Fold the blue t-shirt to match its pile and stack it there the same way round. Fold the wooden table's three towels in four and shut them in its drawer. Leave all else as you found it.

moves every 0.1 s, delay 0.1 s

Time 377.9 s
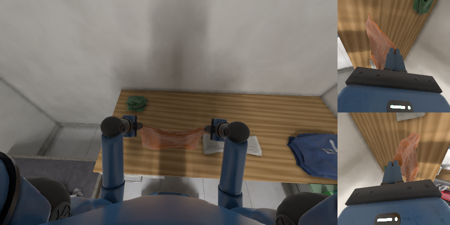C554 R548660335484584552489551415003e552658241 L460660340522584550500448586004e444658247 E503554

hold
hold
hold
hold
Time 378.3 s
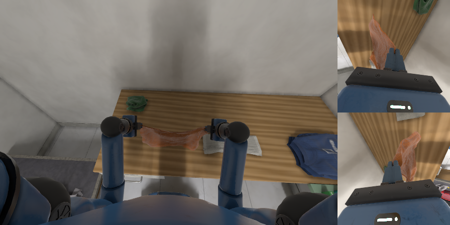C554 R548660335484584552489551415003e552658241 L460660340522584550500448586004e444658247 E503554

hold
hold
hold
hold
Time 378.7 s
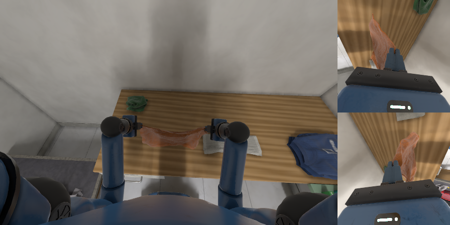C554 R548660335484584552489551415003e552658241 L460660340522584550500448586004e444658247 E503554

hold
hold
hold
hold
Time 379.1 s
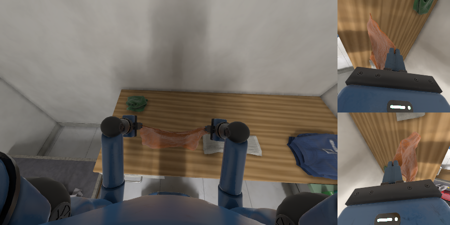C554 R548660335484584552489551415003e552658241 L460660340522584550500448586004e444658247 E503554

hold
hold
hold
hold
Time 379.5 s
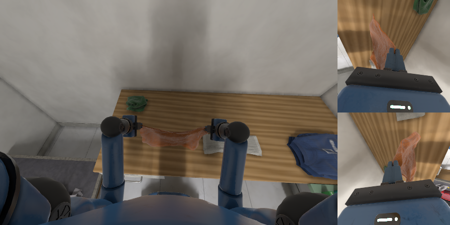C554 R548660335484584552489551415003e552658241 L460660340522584550500448586004e444658247 E503554

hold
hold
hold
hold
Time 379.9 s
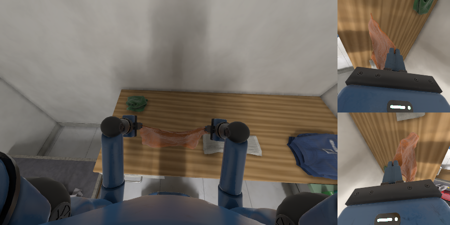C554 R548660335484584552489551415003e552658241 L460660340522584550500448586004e444658247 E503554

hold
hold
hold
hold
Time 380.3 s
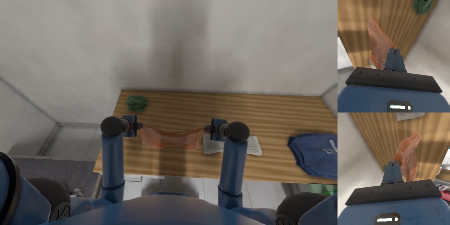C554 R548660335484584552489551415003e552658241 L460660340522584550500448586004e444658247 E503554

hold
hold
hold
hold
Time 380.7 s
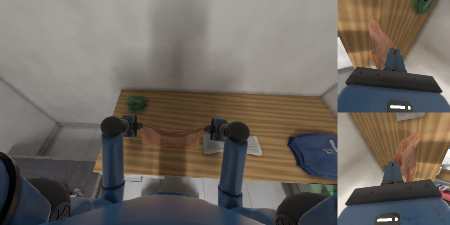C554 R548660335484584552489551415003e552658241 L460660340522584550500448586004e444658247 E503554

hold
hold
R499502492499499499500 L498502492499500500500
R497505484 L495505484498500500500
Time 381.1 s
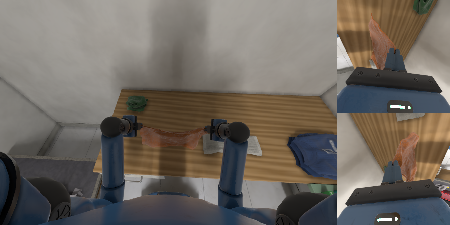C554 R548660335484584552489551415003e552658241 L460660340522584550500448586004e444658247 E503554

R497508481498500500500 L494509481497500500500
R497512483497500500500 L494512483497500500500
R499517494496499500500 L496517494496500500500
R501522506496499500500 L499522506496500500500
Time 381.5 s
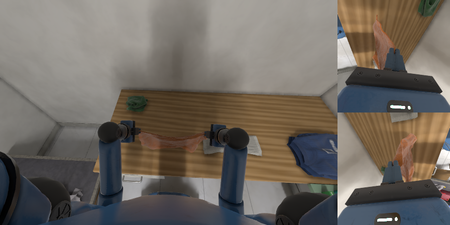C554 R546663329484585550490548413003e551658233 L458663334522585547500452588004e444658240 E503554

R502523516496500500500 L500523517497500500500
R502522522497500500500 L501523521498500501500
R501519523 L501520523499500501500
R501517522 L501517522499500500500
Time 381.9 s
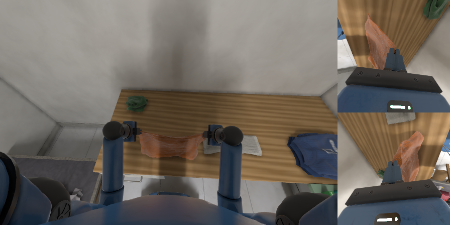C554 R547673334484588545491544411003e551658237 L458673339522588543501456590004e444658242 E503554

R501516522500500500500 L501515522
R501515523 L501515523
R502515524 L501515524
R502516524 L501516524
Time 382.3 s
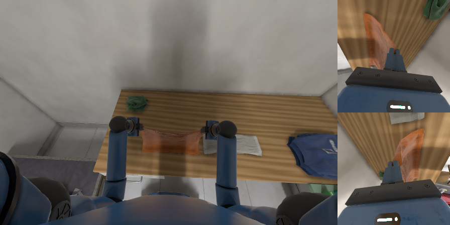C554 R547681344483588544491543410003e552658244 L458681349522588542501457590004e444658250 E503554

R501517524 L501517524
R501517523 L501516523
R501516522 L501516522
R501516522 L501517522
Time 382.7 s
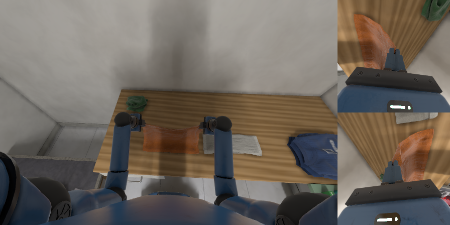C554 R548688355483588544491543410003e552657252 L459688360522588542501457590004e444657258 E503554

R501517522 L501517522
R502517522 L501517522
R502517522 L501518522
R501518522 L501518522
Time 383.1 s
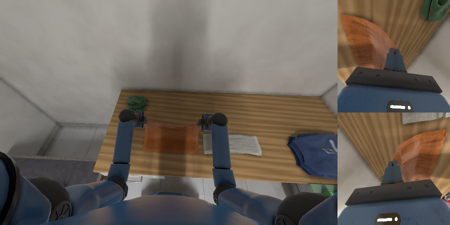C554 R549696365483588544491543410003e553656260 L459696370522588542501457590004e445656266 E503554

R501518522 L501517522
R501517522 L501516522
R501516522501500500500 L501517522501500500500
R501516522 L501517522
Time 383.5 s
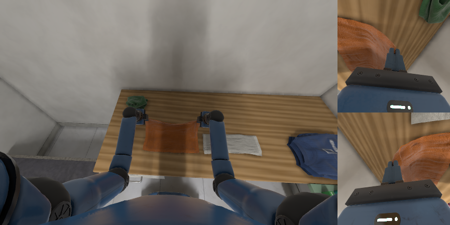C554 R549704375483588544491543410003e554654269 L460704380522588542501457590004e445654275 E503554

R502516521501500500500 L501516521502500500500
R502514519502500500500 L501514519
R501511515 L500511515
R500507511 L500507511501499500500
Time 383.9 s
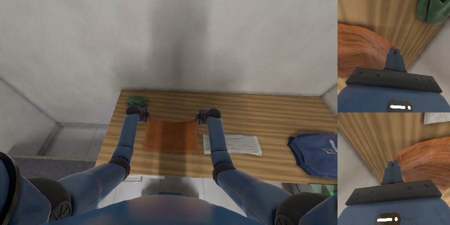C554 R550712385483587546491545411003e554650279 L460712390522587544501455589004e445649286 E503554

R500503505 L500503505
hold
hold
L500500499
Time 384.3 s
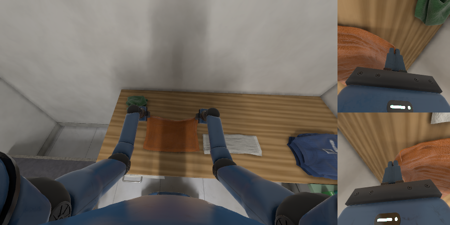C554 R550714387483587546490545411003e554649281 L461714392521587544500455589004e445649287 E503554

R500500500
hold
hold
hold
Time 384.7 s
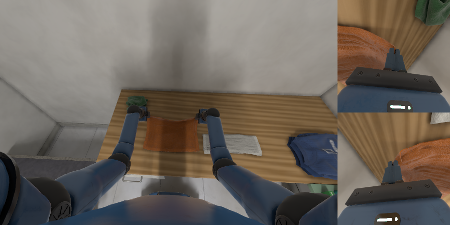C554 R550714387483587547490546411003e554649281 L461714392521587544500454589004e445649287 E503554

hold
R499496494500501499500 L499496494500500501500
R498494487499501498500 L497494487499500502500
R497493480498500497500 L496492479499500503500
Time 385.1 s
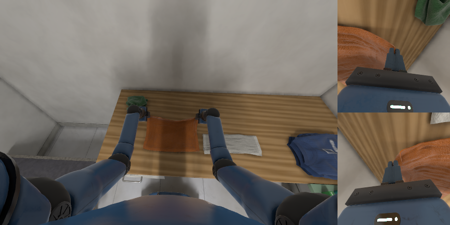C554 R550713386484587547490546412003e554649280 L460713391521587544500454589004e445649286 E503554

R497492475498500497500 L496492475499499503500
R497495471498500498500 L496495472498499502500
R497499470498500499500 L496499471498500501500
R496504470498500500500 L496504471498500500500
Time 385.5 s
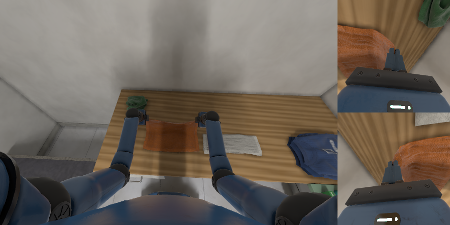C554 R549711376488589544492544410003e553653270 L459711381517589543501456590004e445653276 E503554

R496509469498500500500 L495508472498500500500
R497511469498500500500 L496511472
R498512470 L497512472498501500500
R498513470499500500500 L498513473
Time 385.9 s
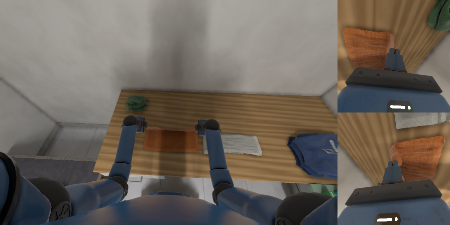C554 R547714362488590542491541409003e552657258 L457714368517590541501459591004e445656265 E503554

R498514471498500500500 L499514475499500500500
R498515471 L499515476
R499516472499499500500 L499516477499500500500
R499518472499499500500 L499518477498500500500
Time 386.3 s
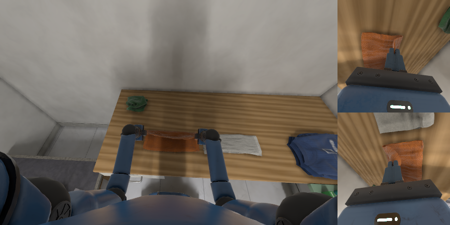C554 R546720350488591540491540409003e552658247 L456720357517590539502460592004e444658255 E503554

R499519472498500500500 L499518478
R499519474498500500500 L499519480498500501500
R499521477498500500500 L499521483
R498521488 L499522491499500500500
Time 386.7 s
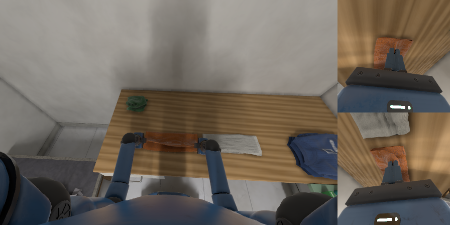C554 R546728338488591538492538408003e552658237 L455728348517592537502462593004e444658248 E503554

R498521500 L500521499
R498517510 L500517504
R498514512 L500513505
R498507507 L500507503
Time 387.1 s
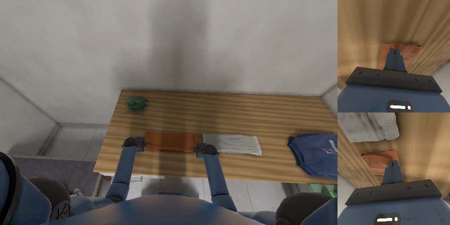C554 R545737336488592538492537407003e552658238 L455737346517592536502463593004e444658249 E503554

hold
R500499499
hold
R500500500
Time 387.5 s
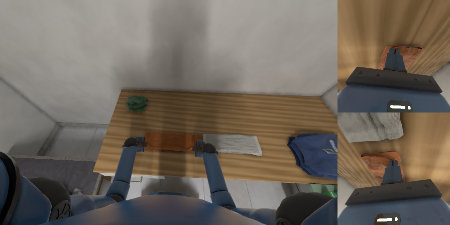C554 R544739338488592538492537407003e552658240 L455739347517592536502463593004e444658250 E503554

hold
L500500501
hold
hold
